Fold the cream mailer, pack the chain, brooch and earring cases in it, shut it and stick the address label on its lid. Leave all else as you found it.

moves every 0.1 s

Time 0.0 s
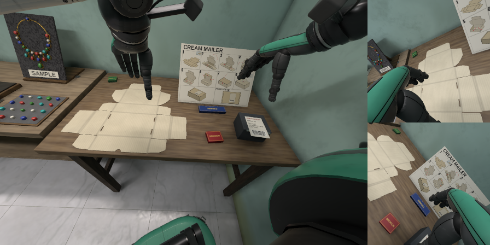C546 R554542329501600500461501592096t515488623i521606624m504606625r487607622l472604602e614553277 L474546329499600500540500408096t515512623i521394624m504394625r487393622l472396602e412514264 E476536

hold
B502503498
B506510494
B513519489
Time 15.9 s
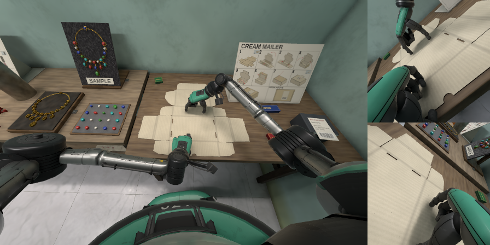C554 R515628361500600501401500511057t514497624i514594626m506544571r490541563l478539557e577579288 L502631307502599515487515402030t516484607i516422608m506456574r490460566l479461560e414572278 E493549

Rm500500501 L501500507503503499500
L503498507505505499500
Rm500500501r500499501 L504496507506506499500
Rt502503500i501500500 L505494506507506499500
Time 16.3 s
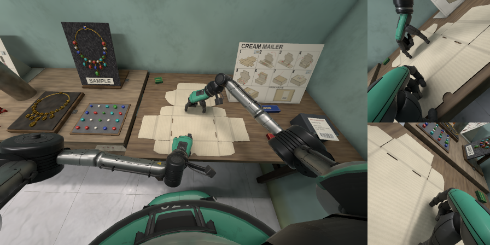C554 R515628361500600501401500511058t513496624i514594626m506544572r490541564l479540558e577579288 L503630307504598520481520404030t517484607i516422608m506456574r490460566l479461560e413572278 E493549

Rt502506501i501497501m500500499r500500499l500500499 L503490505509504498500t499497498e497495502
Rm500500498r500501498 L501485506510502497500
Rt502505501i501498500m500500498l500500498 L500480508510500498500t498497498
Ri501498500r500500499 L500475510509499498500
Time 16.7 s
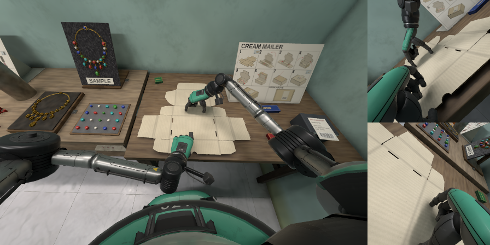C554 R515628361500600501401500511058t512497624i514595626m506544571r490541563l479540557e577579288 L504624307508594532478533408030t517484607i516422608m506456574r490460566l479461560e411570278 E493549

Rt503507501i502496501m500500498r500500498 L501470512507500498500e497490505
Rt503506501i502497501 L501466516504500499500e497486508
Rt503505501i502498501 L501466520e498485509
Rt503504501 L500467522502499500500e498485508
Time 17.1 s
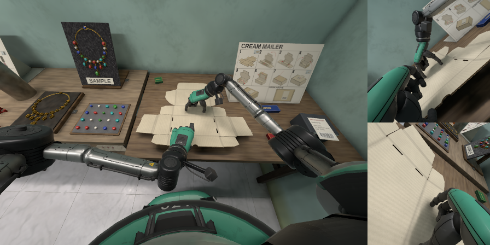C554 R515628361500600501401500511058t512497624i513595626m506544569r490541561l479540556e577579288 L504610310509592537478538410029t516483607i516422608m506456574r490460566l479461560e410566280 E493549

Rt503503501i502499500m500500501r500500501l500500501 L500468524t499498499e498484508
Rm500500502 L501470526502500500500e498484507
Rt503504501i502498500 L501472528502500500500e498485507
R502514498498500501500i502499501r500500501 L500475528e499486506
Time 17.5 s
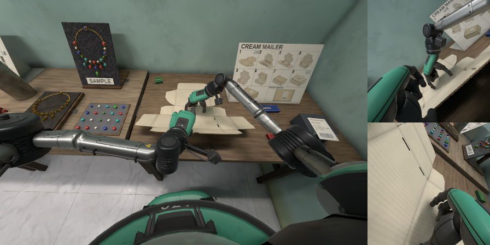C554 R515628361500600502401500511058t511496624i513595625m506544570r490541562l478540557e577579288 L505597318510592539478540411029t515483606i516422608m506456574r490460566l479461560e409559284 E493549

Rt504503501 L500486521e499492504
Rm500500501 Lt499499500e500497501
Rt504504501i502498500l501500501 Lt499500500
Rt504507501i502495501m500500499l501500500 Lt500501500
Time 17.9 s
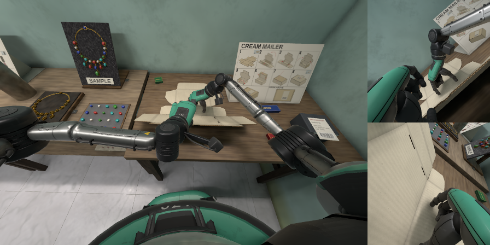C554 R515628361500600501401500512057t511497624i513595625m506544571r490541563l479540557e577579288 L505592321510591539478540411028t515482606i516422608m506456574r490460566l479461560e409557285 E493549

Rt504509501i502493501m500500497r500501498l500501498 L500507504
Rt504507501i502495501r500500497 L500522493
Rt504506501i502496501m500500497r499500497l500500498 L499539481500500500500
Rt504505501i502497501m500500499r499500499 L499548477499500500500e502522490
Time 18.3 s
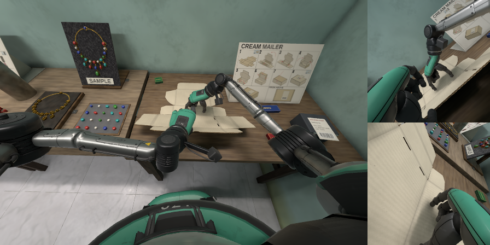C554 R515628361500600501401500512058t511497624i513595625m506544568r490541560l478540555e577579288 L505599316510592539478540411030t516484607i516422608m506456574r490460566l479461560e409561283 E493549

Rt504504501i502498500m500500501r500500501l500500501 L499549479499499500500e504520491
Rt504503501i502499500m500500502r500500502 L499542480
Rm500500502r500500502l501500502 L499535480
Rt503503501m500500502r500500502 L498533485501501500500t500501500
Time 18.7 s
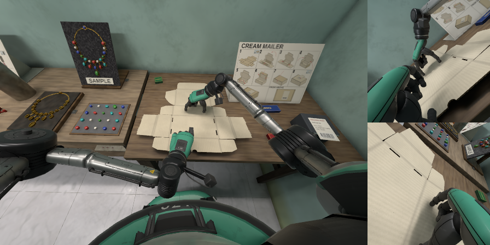C554 R515628361500600501401500511058t512496624i514595625m506544569r490541562l478540556e577579287 L504617306509592538479539411029t516483606i516422608m506456574r490460566l479461560e410569278 E493549

R502511497m500500502l501499501 L497532496503500499500e502511493
R501497498499500500500i501500501m500500502r500500502l500499501 L498521513503500499500e501502499
R502482495t503502501 L501508523e501496503
R509475485l500500501 L501500518
